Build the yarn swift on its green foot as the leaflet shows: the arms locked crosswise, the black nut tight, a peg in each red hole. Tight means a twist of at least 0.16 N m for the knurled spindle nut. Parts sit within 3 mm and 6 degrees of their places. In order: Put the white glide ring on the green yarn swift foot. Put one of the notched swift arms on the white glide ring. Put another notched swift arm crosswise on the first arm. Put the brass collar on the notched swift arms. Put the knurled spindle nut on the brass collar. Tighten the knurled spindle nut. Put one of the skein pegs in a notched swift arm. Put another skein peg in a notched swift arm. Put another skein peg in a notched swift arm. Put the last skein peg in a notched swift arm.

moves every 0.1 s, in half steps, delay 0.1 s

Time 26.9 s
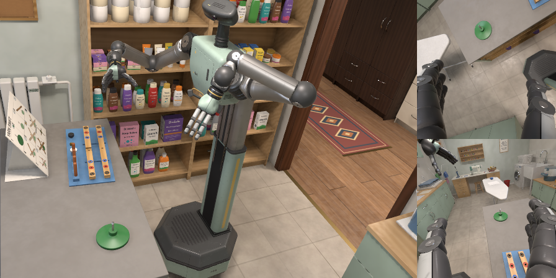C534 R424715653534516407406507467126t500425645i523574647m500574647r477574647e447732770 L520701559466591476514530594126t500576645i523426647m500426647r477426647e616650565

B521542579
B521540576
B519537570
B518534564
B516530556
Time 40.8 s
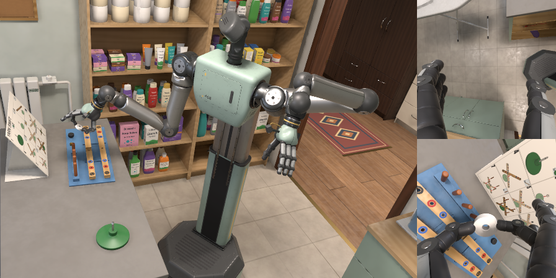C534 R379765634442579483419444516029t500475629i523577645m500521630r477578645e486765658 L589701520480591464470530591126t500576645i523426647m500426647r477426647e672650569

R566478388494474503500
R564486386494474497500
R564492388494474497500
R564496386494474497500
R566500388494474495500
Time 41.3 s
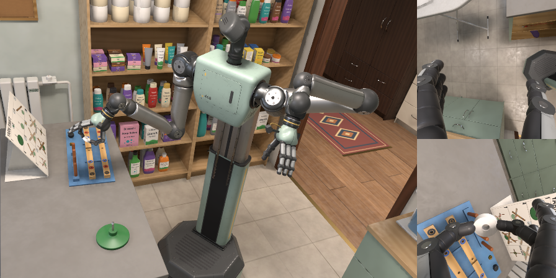C534 R397761602446576466419442500029t500475629i523577645m500521630r477578645e495766656 L589701520480591464470530591126t500576645i523426647m500426647r477426647e672650569

R566502388494474495500
R566504388496474496500
R564510386498474496500
R562516390498474496500
R564522386505474490500
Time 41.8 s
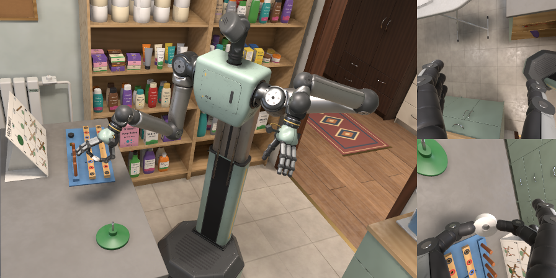C534 R417763568459578452419445480029t500475629i523577645m500521630r477578645e491765653 L589701520480591464470530591126t500576645i523426647m500426647r477426647e672650569

R564528388516476484500
R560536394531478477500
R555546399541478474500
R550556409547480473500
R540564424547484475500
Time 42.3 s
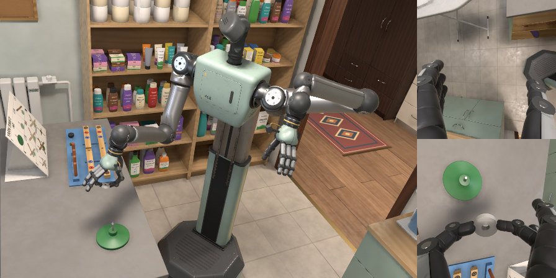C534 R434776539485595473417473450029t500475629i523577645m500521630r477578645e482755627 L589701520480591464470530591126t500576645i523426647m500426647r477426647e672650569

R532576443543488478500
R522584464534492483500
R512572483519496490500
R504550496506498497500
R500524504500500500500
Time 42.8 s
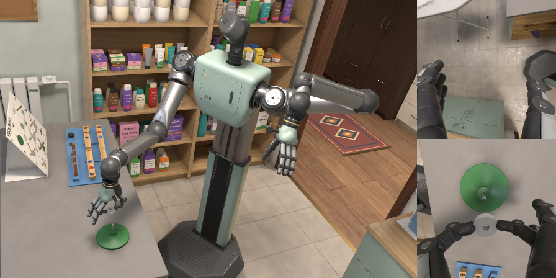C534 R439794530499600499419499441029t500475629i523577645m500521630r477578645e475743613 L589701520480591464470530591126t500576645i523426647m500426647r477426647e672650569

hold
hold
hold
R500500502
hold
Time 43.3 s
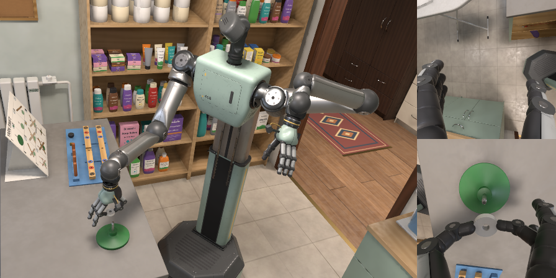C534 R439796530499600499419498441029t500475629i523577645m500521630r477578645e475743614 L589701520480591464470529591126t500576645i523426647m500426647r477426647e672650569

R504504498
R511512491502500502500
R516520484502500504500
R516526482
R511526487500500502500
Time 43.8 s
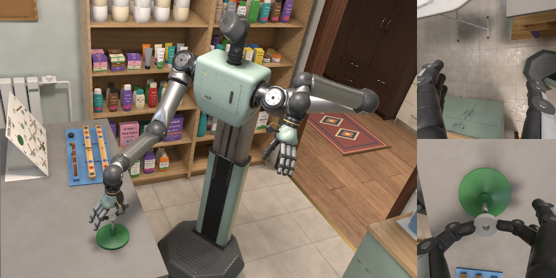C534 R442799527497600500419497441029t500475629i523577645m500521630r477578645e474742612 L589701520480591464470530591126t500576645i523426647m500426647r477426647e672650569

R505518494
R500516502
R500518504
R502520504
R500526504
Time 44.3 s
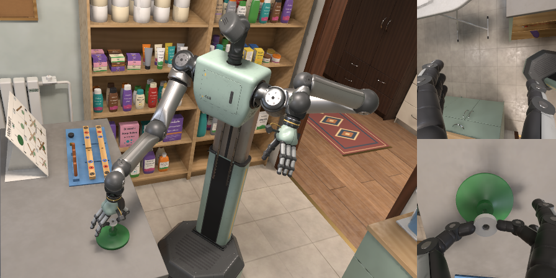C534 R443805525496600500419497441029t500475629i523577645m500521630r477578645e474740611 L589701520480591464470530591126t500576645i523426647m500426647r477426647e672650569

R500530504
R500530502
R500530502
R500526502
R500518504
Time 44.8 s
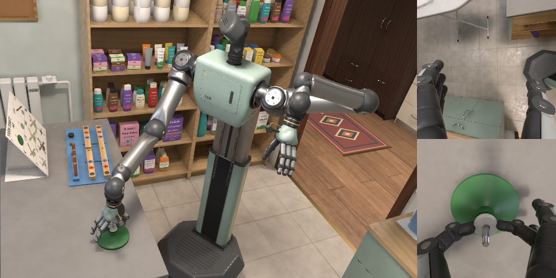C534 R442815525496600500419497441029t500475629i523577645m500521630r477578645e473739610 L589701520480591464470530591126t500576645i523426647m500426647r477426647e672650569

hold
hold
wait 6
Rt500503501m500497501r500499500
Rt500492511i500499501m500508511r500498501
Rt500472518i500498501m500530517r500498501
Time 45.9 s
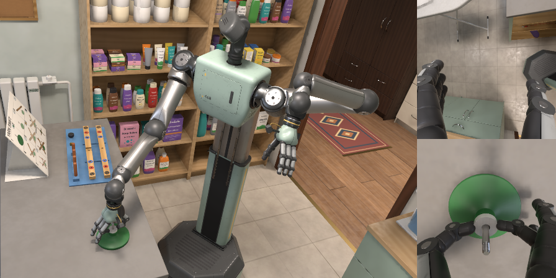C534 R442816526496600500419497441029t500475629i523577645m500522631r477578645e473739610 L589701520480591464470529591126t500576645i523426647m500426647r477426647e672650569

Rt500458515i500497501m500541514r500497501
Rt500462507i500497501m500538506
Rt500476500m500522500r500498501
hold
Rt500493498m500507498
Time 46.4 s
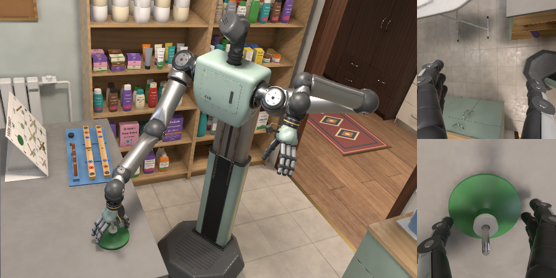C534 R442816526496600500419497441117t500432647i523574646m500567648r477574646e473739610 L589701520480591464470529591126t500576645i523426647m500426647r477426647e672650569

hold
R500488504t500503499i500496500m500498499r500496500
R500470504t500508499i500493500m500492500r500493500
R499450506t500511500i500490500m500489500r500491500
R497432512496500504500t500510500i500490500m500490500r500490500
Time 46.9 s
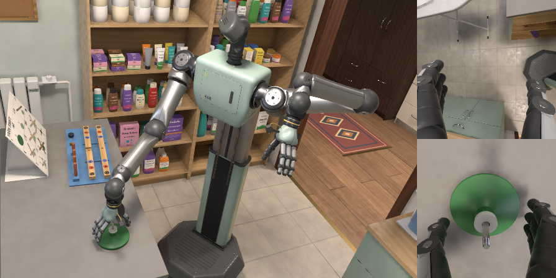C534 R442813526496600500419497441119t500431645i523570647m500568647r477570647e473740610 L589701520480591464470529591126t500576645i523426647m500426647r477426647e672650569

R489426527487500507500t500508500i500490500m500490500r500490500
R481434546479502512500t500506500i500490500m500490500r500489500
R475440562472504515500t500505500i500489500m500489500r500489500
R467446581470504519500t500505500i500488500m500489500r500489500
R459452602465506524500t500506500i500488500m500489500r500489500
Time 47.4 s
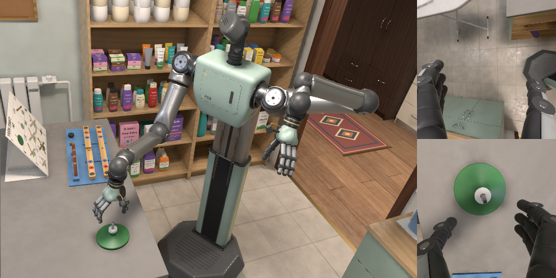C534 R438793536486597482420478444090t500443646i523552647m500550647r477552647e479756632 L589701520480591464470529591126t500576645i523426647m500426647r477426647e672650569

R453460618469508525500t500508499i500489500m500489500r500489500
R449470623477508524500t500509499i500489500m500488500r500489500
R447478623490508519500t500509500i500489500m500488500r500489500
R447486623499508514500t500510500i500488500m500489500r500488500
R449490621505510509500t500510500i500495500m500495500r500495500e530508559
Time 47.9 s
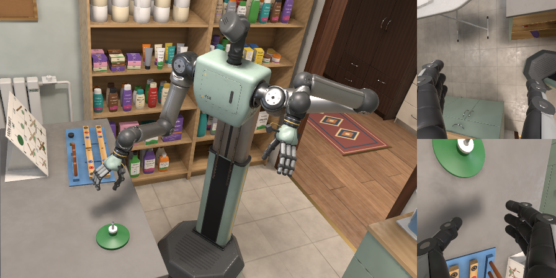C534 R426785564467587465423453456065t500452645i523537647m500535647r477537647e482765660 L589701521480591464470529591126t500576645i523426647m500426647r477426647e672650569

R449494623509510507500t500510500i500495500m500496500r500495500e534506544
R446496625511510507500t500510500i500497500r500497500e534502538
R446498625511512507500t500510500e530500535
R446498627511512507500t500503499i500497499m500498499r500496499e527500531
R446500625513512507500t500501500i500499500m500500499r500499500e524500525
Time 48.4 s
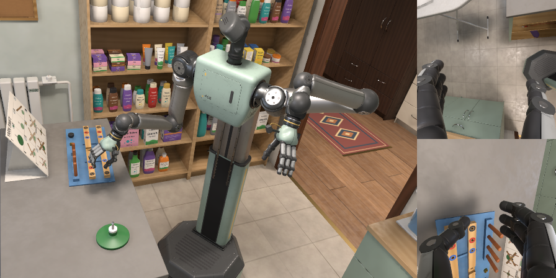C534 R412783596457587474423450460045t500465645i523529647m500528647r477529647e492766673 L589701520480591464470529591126t500576645i523426647m500426647r477426647e672650569

R447502623513512505500t500503500e516500518
R447504621514512503500t500503500i500499500m500499500r500499500e510498517
R449508621514512501500t500506499i500497499m500497500r500497499e505500507
R447510623516510498500t500502500i500501500m500500501r500500499
R447514621515510490500i500501500r500501500
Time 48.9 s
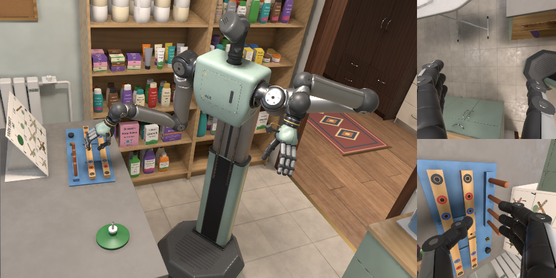C534 R396785633452587491421453462038t500470645i523526646m500526646r477526646e498766674 L589701520480591464470529591126t500576645i523426647m500426647r477426647e672650569

R445522623514510479500
R445534619510510465500m500501500
R446544613505510454500
R451556599501508450500
R462568578497504455500
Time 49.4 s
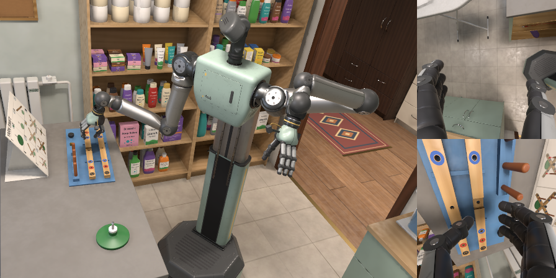C534 R383793662475597501409477465039t500470645i523528646m500528647r477528647e481765661 L589701520480591464470529591126t500576645i523426647m500426647r477426647e672650569

R474566556495502467500
R489554529498502482500
R497532510
hold
hold
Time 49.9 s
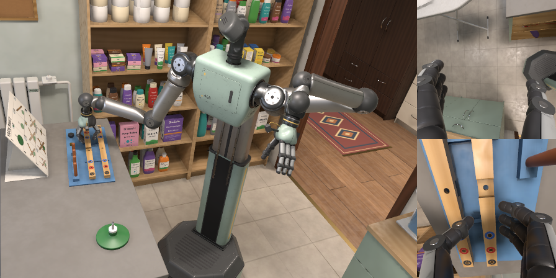C534 R378808675501600500405501467040t500470645i523528646m500528647r477528647e465760666 L589701521480591464470530591126t500576645i523426647m500426647r477426647e672650569

hold
hold
hold
R500512500
R500524498
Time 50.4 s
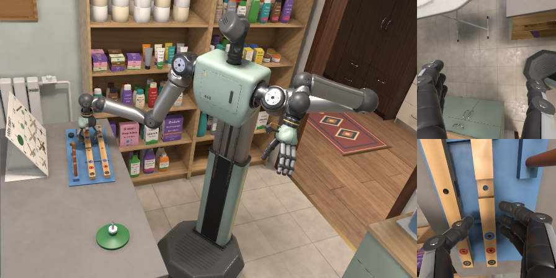C534 R378808675500600500405500467040t500470645i523528646m500528647r477528647e465760666 L589701520480591464470530591126t500576645i523426647m500426647r477426647e672650569

R500532498
R500534498
R500530500
R500520502
R502510500
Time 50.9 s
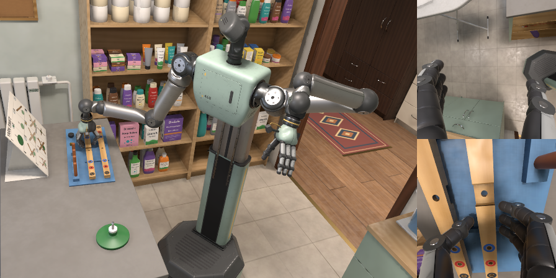C534 R377816674500600500405500467040t500470645i523528646m500528647r477528647e466760669 L589701520480591464470530591126t500576645i523426647m500426647r477426647e672650569

hold
hold
R500498502
Rt500502500i500499500m500498500r500498500
Rt500505500i500495500m500495500r500495500
Rt500505500m500495500
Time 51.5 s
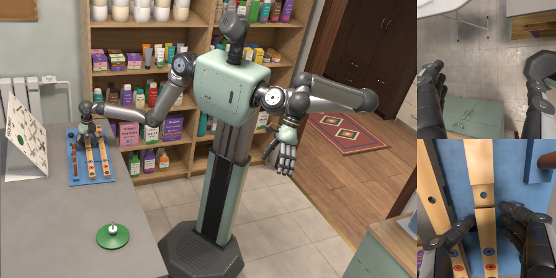C534 R377818674500600500405500467039t500471645i523528646m500528647r477527647e466760669 L589701520480591464470530591126t500576645i523426647m500426647r477426647e672650569

Rt500505500i500496500m500495500r500495500
Rt500505500i500496500m500494500r500495500
Rt500505500i500496500m500495500r500495500
Rt500501500i500496500m500499500r500499500
Rt500501499i500501500m500498499
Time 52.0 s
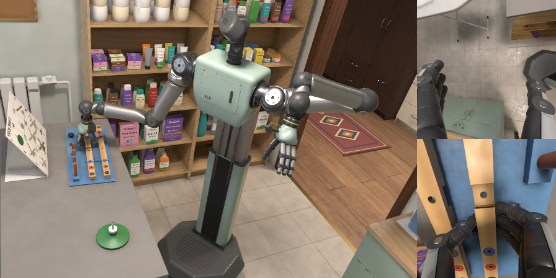C534 R377818674500600500405500467027t500476646i523521647m500521647r477521647e466760669 L589701520480591464470530591126t500576645i523426647m500426647r477426647e672650569

Rt500510497i500497499m500494498r500495498
Rt500519493i500492498m500490497r500490497
R502496502t500525490i500488496m500486496r500487496
R502480502
R502458500i500488496m500486495r500487496
R501432492498500504500
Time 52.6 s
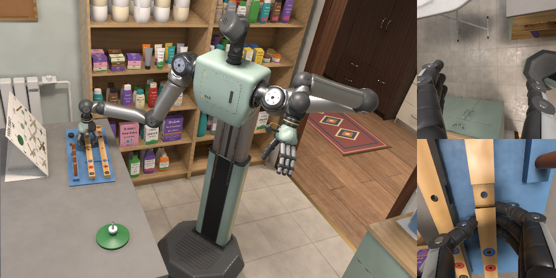C534 R377814674500600500406500467024t500478645i523520646m500520647r477520646e466760668 L589701521480591464470530591126t500576645i523426647m500426647r477426647e672650569

R502412482497500510500
R504402458494498519500
R507400434489498529500
R510412411486498535500
R509430396486500539500
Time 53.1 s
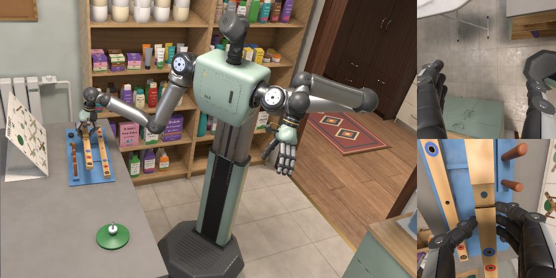C534 R378791662482598493408481467024t500478645i523520646m500520647r477520646e470761656 L589701521480591464470530591126t500576645i523426647m500426647r477426647e672650569

R510448388488500537500
R510460382489498531500
R513470381491498523500
R515476375492498515500
R521484376495498508500
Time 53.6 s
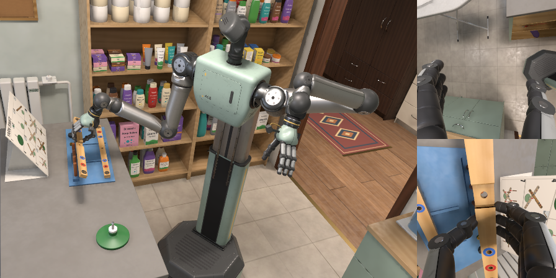C534 R381778626454588484418452469024t500478645i523520646m500520647r477520646e485765657 L589701520480591464470530591126t500576645i523426647m500426647r477426647e672650569

R525490374496498504500
R535496377498496500500
R543496378
R551496383
R558498386498498498500
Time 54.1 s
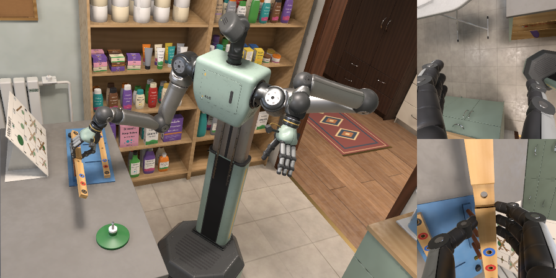C534 R390777595453587482419450468024t500478645i523520646m500520647r477520646e476763664 L589701520480591464470530591126t500576645i523426647m500426647r477426647e672650569

R568500391500496498500
R575502395500496496500
R583506402501498494500e485488448
R590508409501498492500e496490439
R596512414505498487500e516492425
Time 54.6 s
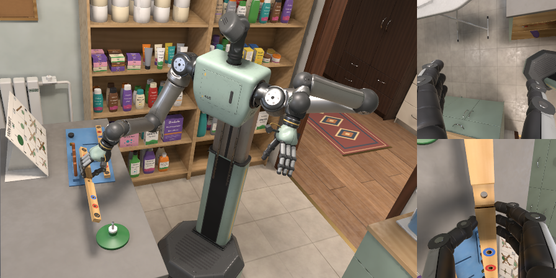C534 R411778566456588483418453466024t500478645i523520646m500520647r477520646e465759657 L589701520480591464470530591126t500576645i523426647m500426647r477426647e672650569

R597516418509498477500e538490407
R599522420512496465500e558486391
R594528430517498458500e562478392
R585538439517498456500
R570546451516498461500
